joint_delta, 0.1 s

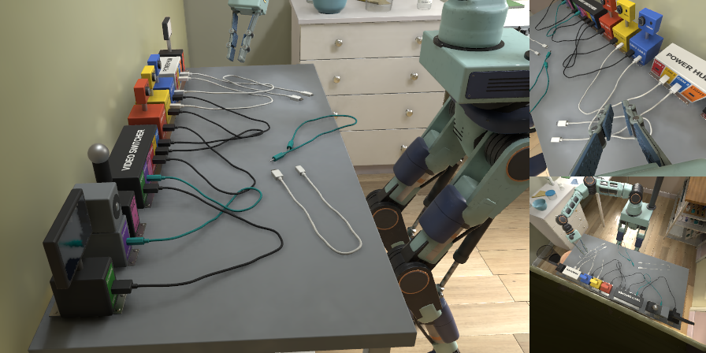R joints 77 80 75 75 -42 69 -78, 555 -256 900, 25 51 -82, 90 -44 0, 22. Torso joints 359. Base. Camera 516 1093 1313, -2 -86 -51, -100 3 -2

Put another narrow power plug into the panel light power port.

R483508503469501570418500 B500500500
